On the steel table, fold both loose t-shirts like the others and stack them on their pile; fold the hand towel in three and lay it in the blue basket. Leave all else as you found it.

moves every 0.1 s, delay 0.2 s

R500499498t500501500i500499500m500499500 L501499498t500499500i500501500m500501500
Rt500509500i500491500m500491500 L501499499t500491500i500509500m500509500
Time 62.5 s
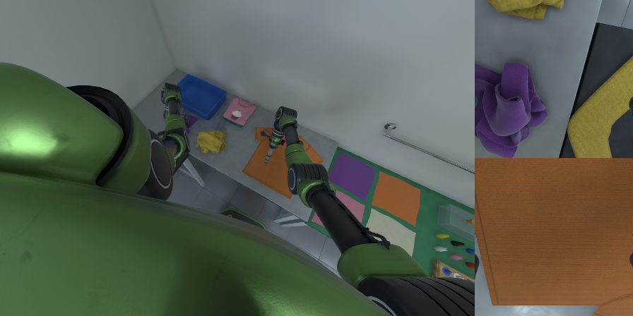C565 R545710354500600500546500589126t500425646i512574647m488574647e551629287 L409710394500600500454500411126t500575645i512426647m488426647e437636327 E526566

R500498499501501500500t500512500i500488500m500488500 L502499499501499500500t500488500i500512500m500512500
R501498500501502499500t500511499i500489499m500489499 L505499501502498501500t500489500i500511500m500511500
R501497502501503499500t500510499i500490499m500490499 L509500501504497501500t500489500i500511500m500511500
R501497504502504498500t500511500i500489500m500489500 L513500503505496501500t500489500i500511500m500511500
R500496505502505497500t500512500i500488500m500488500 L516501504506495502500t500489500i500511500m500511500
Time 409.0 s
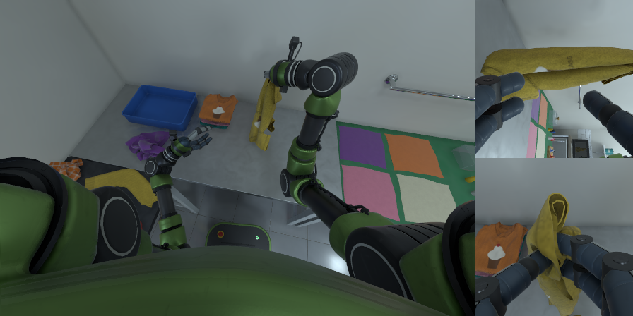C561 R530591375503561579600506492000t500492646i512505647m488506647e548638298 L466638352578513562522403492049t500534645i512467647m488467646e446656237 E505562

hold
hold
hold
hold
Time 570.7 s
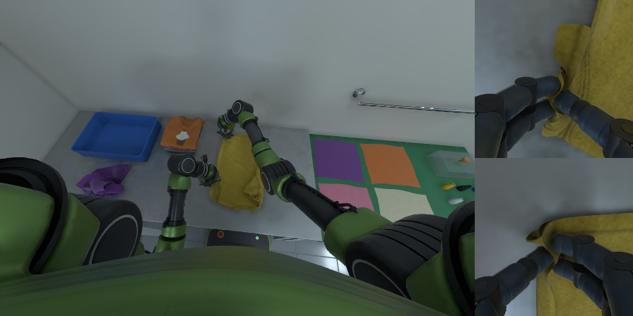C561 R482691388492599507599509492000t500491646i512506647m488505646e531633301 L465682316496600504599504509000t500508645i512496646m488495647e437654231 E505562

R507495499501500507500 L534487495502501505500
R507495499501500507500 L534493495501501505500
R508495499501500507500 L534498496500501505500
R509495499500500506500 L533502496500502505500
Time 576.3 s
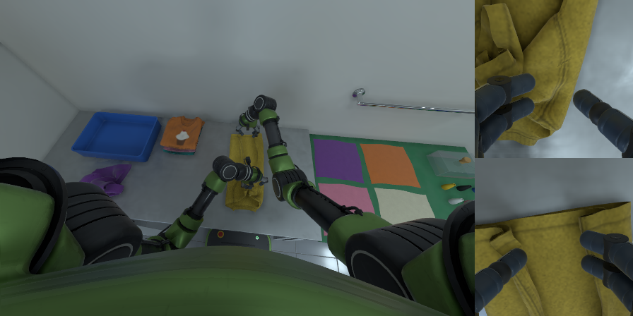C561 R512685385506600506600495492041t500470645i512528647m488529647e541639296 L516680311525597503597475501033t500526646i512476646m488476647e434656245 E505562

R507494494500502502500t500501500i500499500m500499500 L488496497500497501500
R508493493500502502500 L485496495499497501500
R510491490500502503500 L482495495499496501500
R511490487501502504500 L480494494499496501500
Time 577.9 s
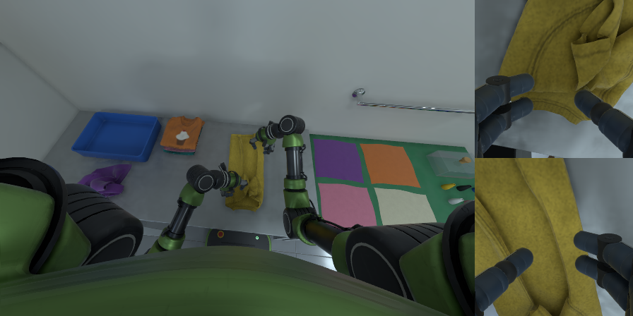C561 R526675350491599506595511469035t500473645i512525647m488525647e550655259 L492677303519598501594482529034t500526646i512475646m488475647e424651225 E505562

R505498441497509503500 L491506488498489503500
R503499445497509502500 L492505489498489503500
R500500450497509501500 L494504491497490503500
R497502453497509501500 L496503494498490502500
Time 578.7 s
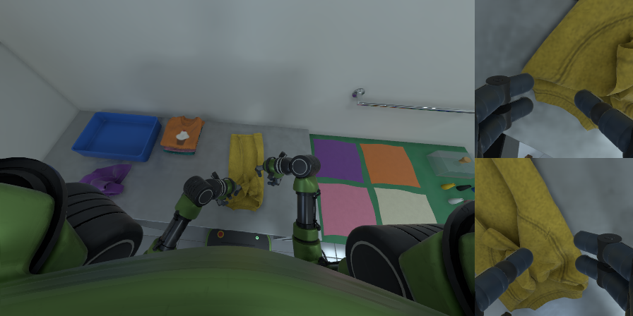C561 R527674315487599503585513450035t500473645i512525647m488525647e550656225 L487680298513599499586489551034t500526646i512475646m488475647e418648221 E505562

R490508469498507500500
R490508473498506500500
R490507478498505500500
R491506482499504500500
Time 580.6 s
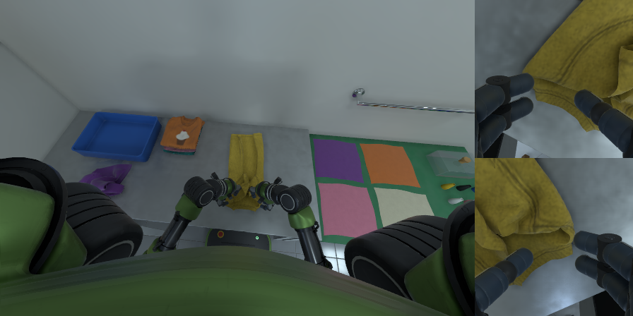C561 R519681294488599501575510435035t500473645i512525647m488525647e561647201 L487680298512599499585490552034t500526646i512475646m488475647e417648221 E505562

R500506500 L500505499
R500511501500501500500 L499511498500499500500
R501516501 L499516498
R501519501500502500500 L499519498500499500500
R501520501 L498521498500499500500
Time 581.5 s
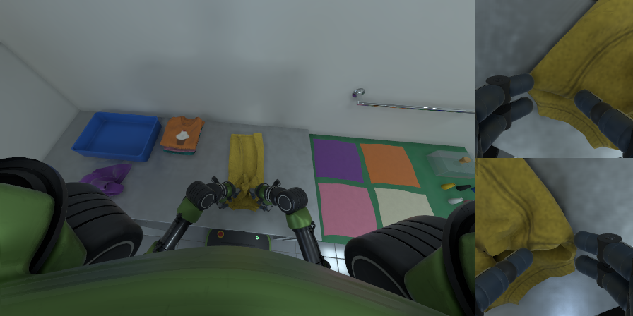C561 R519689295488599501574510433035t500473645i512525647m488525647e562647200 L487689297512599499584490554034t500526646i512475646m488475647e415647219 E505562

R500506500
hold
hold
Li500499501
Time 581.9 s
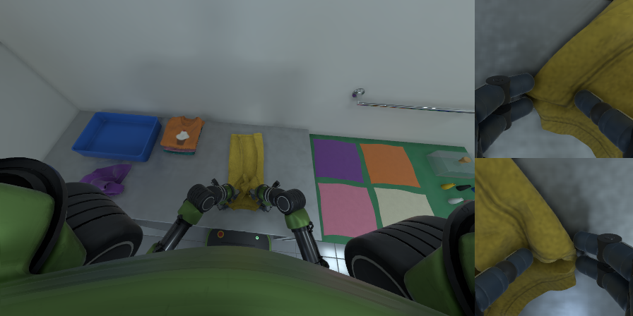C561 R520693295488599501573510432034t500473645i512525646m488525647e562647200 L486693296512599499583490555034t500526646i512476646m488475647e414646218 E505562

Ri500501501
hold
R499502501t500505500i500496501m500495500 L501502500t500494500i500504501m500505500
L502502501
R498502502t500505500m500495500 Lt500494500m500505500
R498502502t500505500i500496500m500495500 L503501502t500494499i500504500m500505500
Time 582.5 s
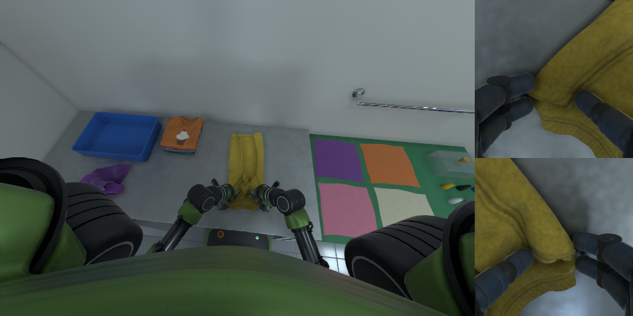C561 R520693295488599501573509432030t500476645i512524646m488523647e562647200 L486693296512599499583490555029t500524646i512477646m488477647e414646218 E505562

R497502503t500505500i500496500m500495500 L503501502t500494499i500504500m500505500
R497502503t500505500i500496500m500495500 L503501502t500494500i500504500m500505500
Rt500505500i500496501m500495500 L503501502t500495500i500504500m500505500
R498501502t500505500i500497501m500495500 L503500502t500495500i500504501m500505500
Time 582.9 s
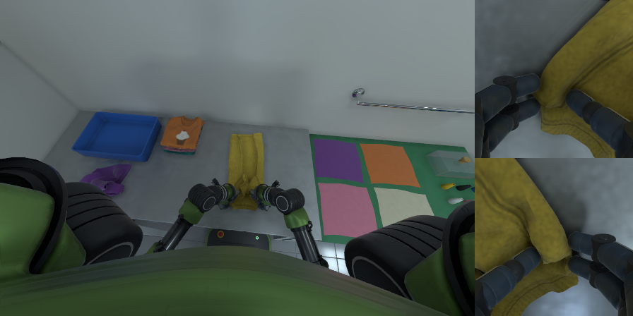C561 R519693296488599501573509432021t500481645i512520646m488518647e562647201 L487693297512599499583491555019t500518645i512481646m488482647e414646219 E505562

R498501502t500505500i500496501m500494500 L503500502t500494500i500504501m500505500
R497501502t500505500i500496500m500494500 L502500502t500495500i500504500m500505500
Rt500505500i500495500m500494500 L502501502t500494500i500505500m500506500
Rt500505500i500495500m500494500 Lt500494500i500506500m500506500
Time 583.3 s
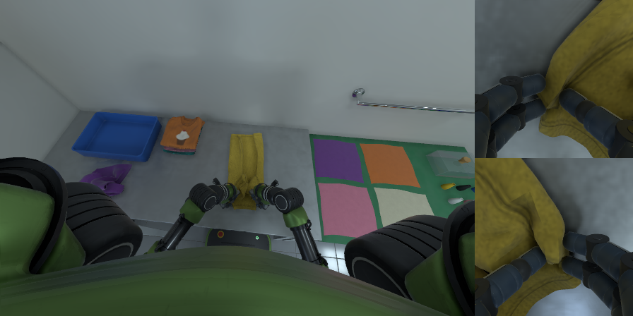C561 R518693296488599501573510432010t500486646i512515646m488513647e562647202 L488693297512599499583490555008t500512646i512485647m488488647e414647220 E505562

Rt500506499m500494499 Lt500493499m500507499
Rt500506499i500495500m500493499 Lt500498499i500507499m500508499
Rt500501499i500495500m500493499 Li500508499m500509499
Ri500494500 Lm500504498
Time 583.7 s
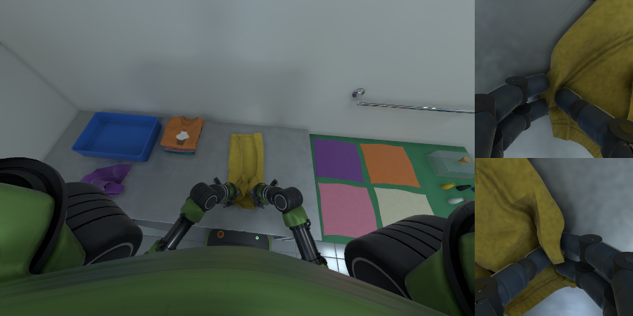C561 R518693297488599501573510432001t500491646i512511647m488507647e562648202 L489693298512599499583490555002t500509647i512488648m488491648e415647221 E505562

Ri500493499 Li500508499
Ri500493499 Li500508499
Rt500502499i500493499 Lt500493497i500505497m500507497
Ri500498499 Lt500487494i500509495m500513495
Rt500509497i500493497m500493497 Lt500481490i500514492m500517492
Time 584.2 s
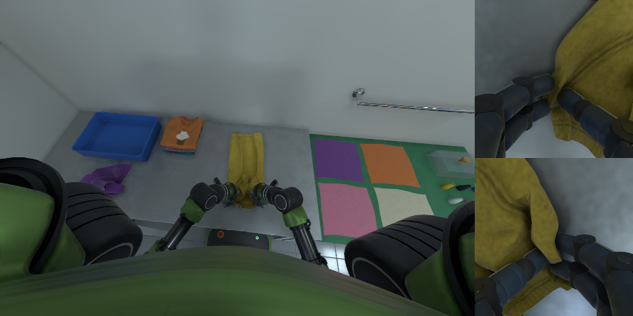C561 R518693297488599501573510432000t500489646i512506648m488502647e562648202 L489693298512599499583490555001t500511647i512493648m488492648e415647221 E505562

Rt500516493i500489494m500488494 Lt500480490i500516493m500518492
Rt500519491i500485493m500485493 Li500515493
Rt500518491m500486493
Ri500486493
hold
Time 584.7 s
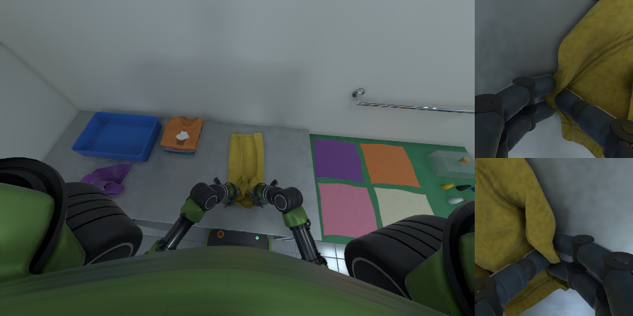C561 R518693297488599501573510432000t500490645i512505647m488500646e562648202 L489693298512599499583490555000t500509645i512494647m488496647e415647220 E505562

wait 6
R500500500 L500500500
R500498501 L500498501
R500496502 L500496502
R500493502 L500494503
R501490503501499500500 L500491504501501500500
R501488504 L500488504
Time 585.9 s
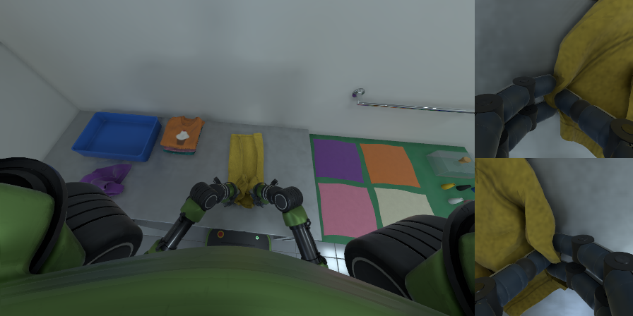C561 R518692297488599501573510432000t500490645i512505647m488500646e562648202 L489692298512599499583490555000t500508645i512494647m488496647e415647221 E505562

R501486506501499500500 L500485506
R501483508501500500500 L500483508501500500500
R502481510502500500500 L500480510502501500500
R502479512502499500500 L500479511502501500500
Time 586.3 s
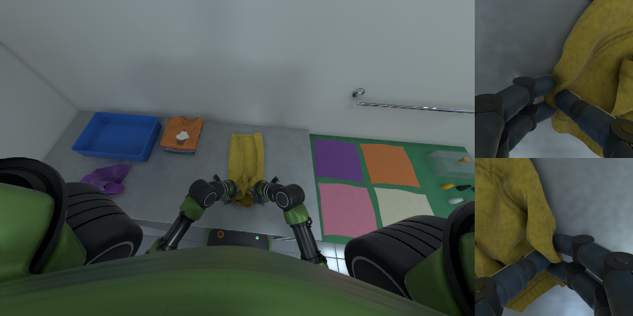C561 R518687299488599502574511433000t500490645i512505647m488500646e561649204 L489687300512599500583489554000t500508645i512494647m488497647e417648222 E505562

R502477514502499500500 L501477514502500500500
R501475516502500500500 L501475517
R501473520 L501473520502499500500
R501471523502502499500 L501471523
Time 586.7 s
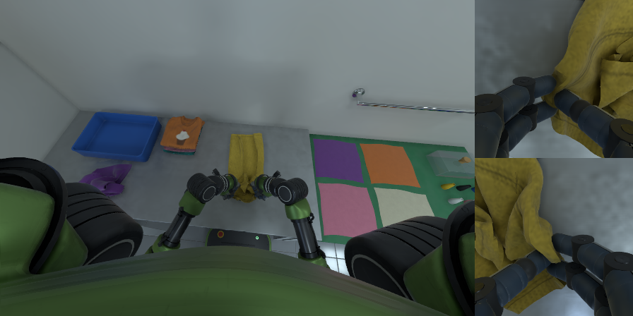C561 R519681303488599504574512434000t500490645i512505647m488500646e559650207 L489681304512599502584488554000t500508645i512494647m488497647e420650224 E505562

R502471527 L502471526502498500500
R502472529501502500500 L502472529
R502476531501502500500 L502476531501498500500
R502479532500502500500 L502479532500498500500
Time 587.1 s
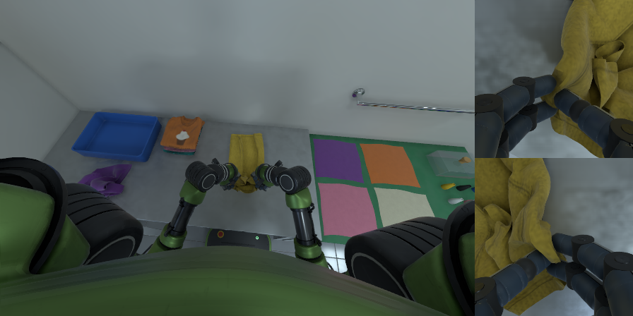C561 R520670312488599507573513433000t500490645i512505647m488500646e554655221 L490670313513599505583487555000t500508645i512494647m488497647e429654234 E505562

R502482534499503500500 L502482534499497500500
R502483535498503500500 L502483536499497500500
R502486537498503500500 L502486537498497500500
R502488538498503500500 L502489538497497500500
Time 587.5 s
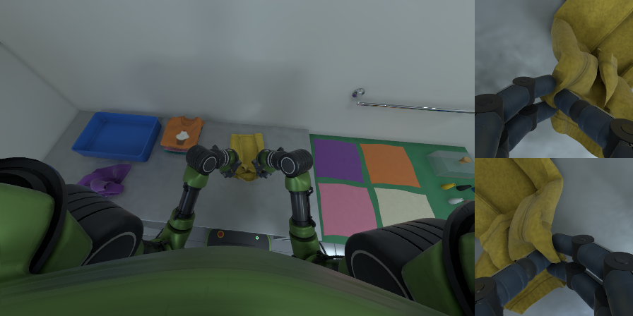C561 R520664322488599506571513431000t500490645i512505647m488500646e552657232 L490664323513599505581487557000t500508645i512494647m488497647e435656243 E505562

R502493538495504500500 L502493538495496501500
R502497538492504500500 L502497538492496501500
R502502538489504501500 L502502538489496501500
R503505539487504501500 L502505539487496501500
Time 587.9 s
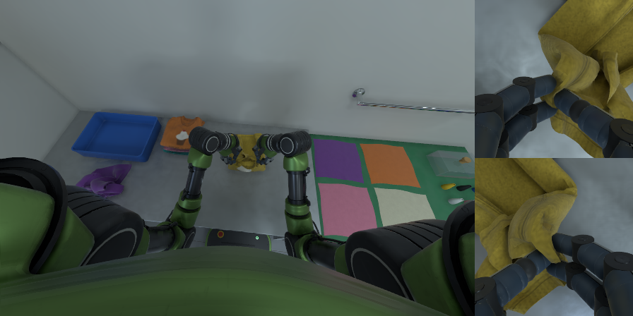C561 R522661337488599501567508427000t500490645i512505647m488500646e549656253 L492661338512599499578491561000t500508645i512494647m488497647e444657262 E505562

R503508539486504501500 L502508539486496501500
R502510538485504500500 L502510538485496501500
R502512537486504500500 L502512537486496502500
R502513536487504500500 L502513536487496502500
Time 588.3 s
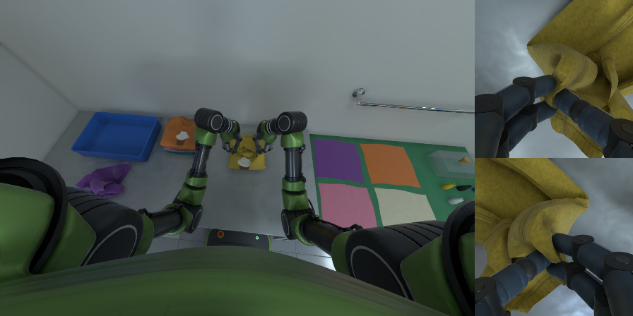C561 R523663348487598487564499424000t500490645i512505647m488499646e548653266 L492663349511598485576502565000t500508645i512494647m488497647e448654275 E505562

R502515535488504500500 L502515535488496502500
R502517533488503499500 L502516533488496502500
R502518529490503499500 L501518530490497501500
R501518525492503499500 L501518525492497501500
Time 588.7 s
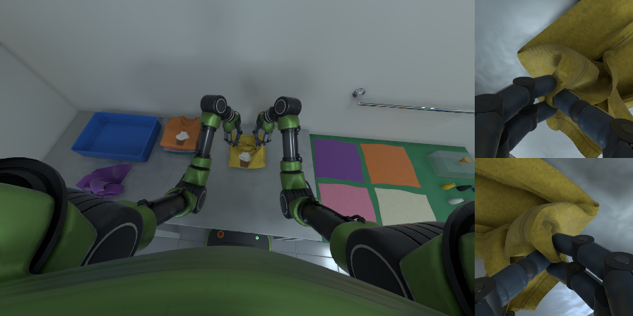C561 R524669362485594469561484422000t500490645i512505647m488499646e547646285 L493669363509594468572516567000t500508645i512494647m488497647e453647293 E505562

R501518520495502500500 L501518520495498501500
R501517516497502500500 L501518516497498501500
R501516512498501500500 L501517513498499501500
R501515510498501500500 L500515510
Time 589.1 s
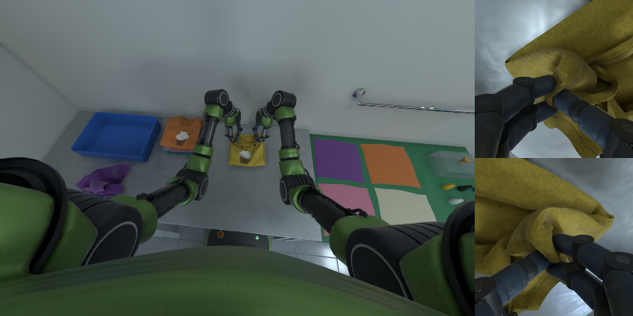C561 R524676369485591462558477422000t500490645i512505647m488499646e547641293 L494675370509591460570523567000t500508645i512494647m488497647e454643300 E505562

R500513507 L500512507499499500500
R500511506 L500511505
R500508504500500500500 L500508504499500500500
R500507502 L500506503
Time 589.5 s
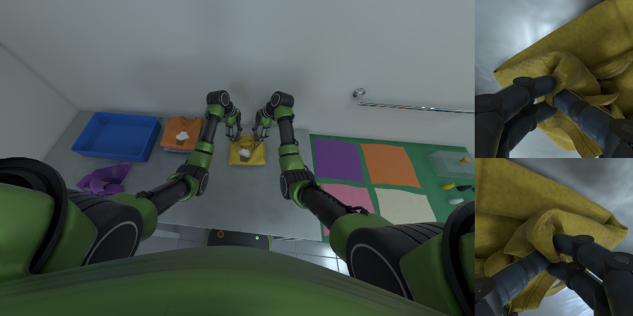C561 R524680373484590460558475422000t500490645i512505647m488499646e547639296 L494680374509590458569525568000t500508645i512494647m488497647e454641303 E505562

R500504501 L500504502
R500503500 L500503500
hold
R500500499
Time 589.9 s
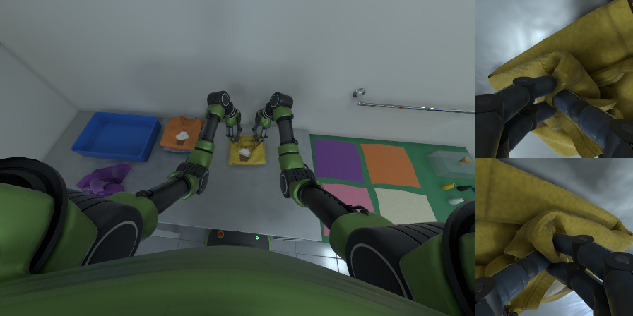C561 R524683374484590459558475422000t500490645i512505647m488499646e547638297 L494682375509590457570525567000t500508645i512494647m488497647e455640304 E505562

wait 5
R500498498
hold
hold
hold
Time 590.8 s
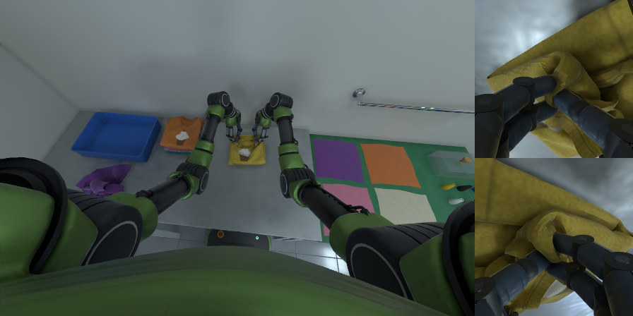C561 R525683374484590460558475422000t500490645i512505647m488499646e547638296 L494682375509590457570525567000t500508645i512494647m488497647e455640304 E505562

R500500499499500500500
hold
hold
hold
hold
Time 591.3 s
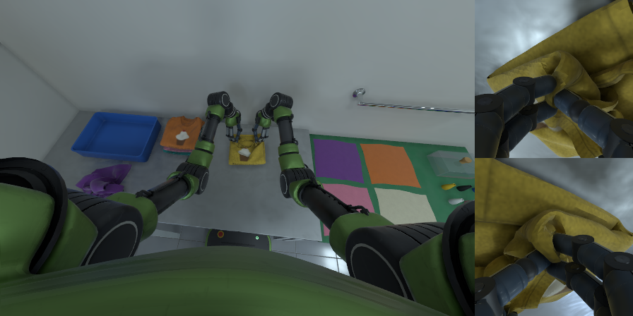C561 R525683373484590459558474423000t500490645i512505647m488499646e547638297 L494682375509590457570525567000t500508645i512494647m488497647e455641304 E505562

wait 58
R500500502502500500500 L500500502501500500500
R500500505503500500500 L500501505503500500500
R501501508505500500500 L500501509504500500500
R502501511506500499500 L500502511506500499500
R502502511506500499500 L500501511506500499500
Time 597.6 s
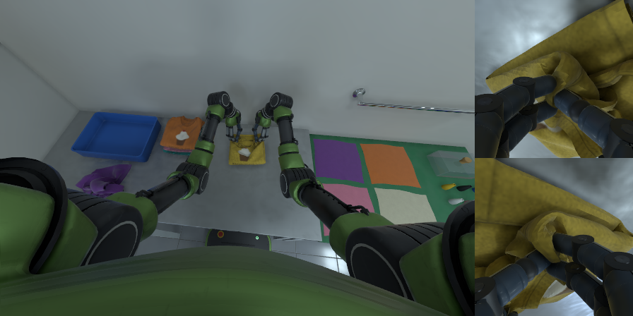C561 R525683375484591461558476422000t500490645i512505647m488499646e547638297 L494683376509591459569524568000t500508645i512494647m488497647e455640304 E505562

R501501509505500500500 L500501508505500500500
L500501505503500500500
hold
hold
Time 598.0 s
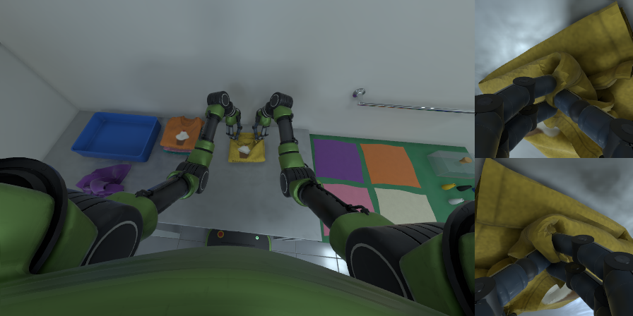C561 R525684378485593466558480421000t500490645i512505647m488499646e547638297 L495683380509593464570520569000t500508645i512494647m488497647e455640304 E505562

R500500499
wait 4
R500499499501500500500t500516492i500488494m500490494 L500499499501500500500t500484492i500513494m500512494
Rt500506496i500497497m500501498 Lt500494496i500503497m500502497
R500499500503499500500t500492499i500511499m500517500 L500499500503501500500t500509499i500490499m500487499
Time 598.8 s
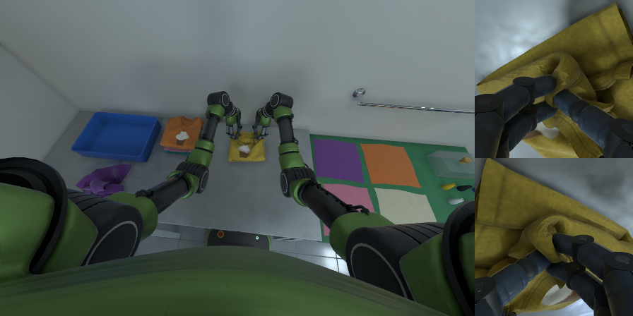C561 R525684379485593467558481421000t500490645i512505647m488499646e548638297 L495684380509593465570519569000t500508645i512494647m488497647e455640304 E505562

R500499502504499500500t500485501i500516500m500522501 L500499501504501499500t500516500i500484499m500481500
R500499503505499500500t500484502i500517501m500522501 L500499503505501499500t500517501i500483500m500481501
R500499504505499500500t500491501i500510501m500512501 L500499504505501499500t500510501i500490501m500489501
R500499505506498500500t500497500i500504500 L500499506506502499500t500503500m500496500
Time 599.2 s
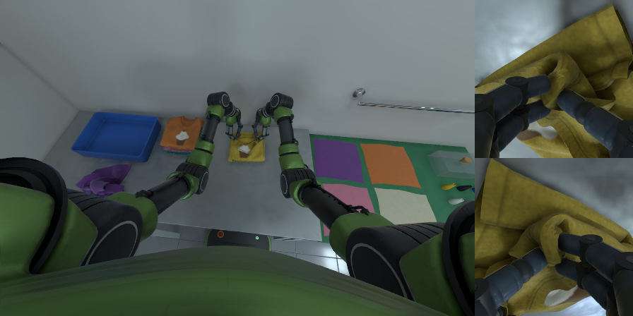C561 R525684379485594469558483420011t500484644i512514646m488512646e548639296 L495684381509594468570517569011t500515644i512486646m488487646e454641304 E505562

R501499507507498500500 L500499507507502499500
R501499509509496500500m500500499 L500499509509504499500i500501500
R502500510511494500500 L500499510511506498500i500501500
R502500512513493500500 L499500512513507498500
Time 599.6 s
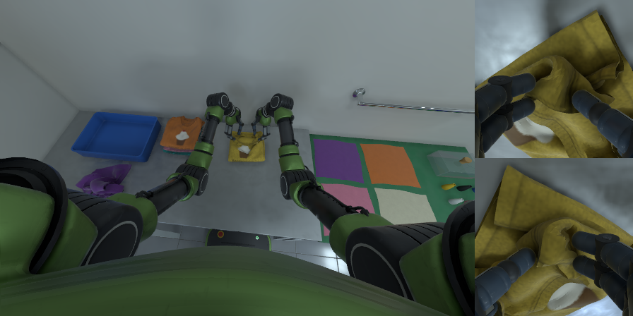C561 R526684382486596476560490421031t500476645i512523647m488523647e548640295 L495684383510596475572510569030t500524645i512476647m488477646e454642302 E505562

R503501513514492500500 L498501514514508498500
R503500515515492500500m500500501 L498501515514508498500
R504500516515491500500 L499500516515509499500
R504500516515490500500 L499500516515510499500
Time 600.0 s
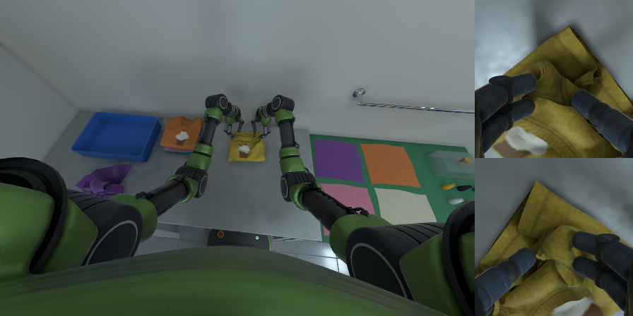C561 R526684387487599490567501426031t500476645i512523647m488523646e548641293 L495684388511599488578499563030t500524645i512477647m488477646e453643301 E505562

R504500514514490500500 L498500515514510499500
R503499510513490499500 L498499511513510499500
R503497505512490499500 L497497506512509500500
R502493501511491498500 L498493501511509500500
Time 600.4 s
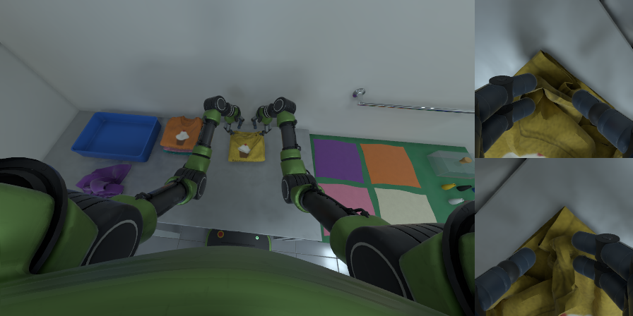C561 R528684393488599505575512435031t500476645i512523647m488523647e549642292 L494684394512599504584488552030t500524645i512477647m488477646e452644299 E505562

R503489499509491498500 L497488499509509501500
R502484498508492498500 L498484498508509501500
R502483499506493499500 L498483498506508501500
R501485498505494499500 L498485499505506500500
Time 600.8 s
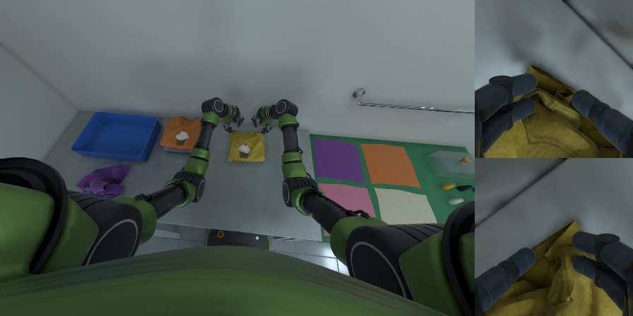C561 R529682394490598517582518445031t500476645i512523647m488523647e550643289 L493682396513598515589482541030t500524645i512477647m488477646e451645297 E505562

R501489499 L499489499
L499493499502502500500
hold
R500498499
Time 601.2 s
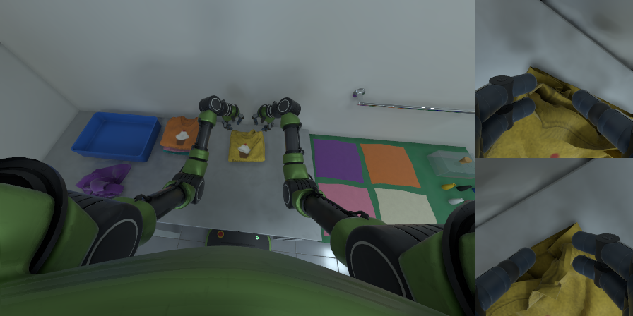C561 R529678394490597521585520452031t500476645i512523647m488523647e550644289 L493678396514597519592480534030t500524645i512477647m488477646e450646297 E505562

hold
hold
hold
hold
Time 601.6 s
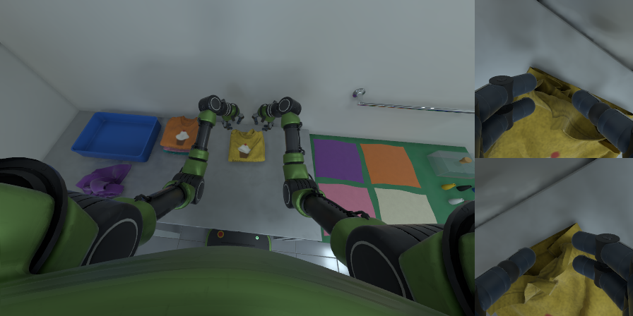C561 R529677394490597521585520452031t500476645i512523647m488523647e550644289 L493677396514597520592480533030t500524645i512477647m488477646e450646296 E505562

hold
hold
hold
hold
